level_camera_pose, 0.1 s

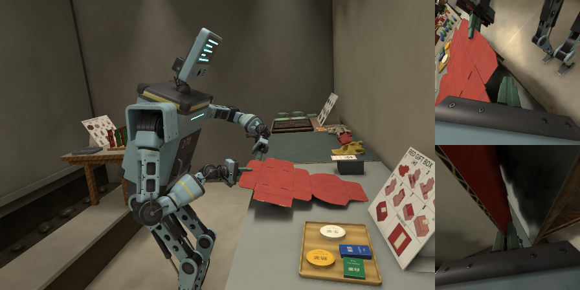R 102 445 1353, 90 17 39, -21 98 5, 3. L 161 465 1550, -31 64 -71, -34 62 71, 0. Base. Camera 546, -2 22 98, 99 11 0
R525611588590517539479598505003 L540616637469564429466562571000 B500500500

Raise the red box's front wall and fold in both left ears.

R526610588590517540480598505000 L540616637468563429465561571000
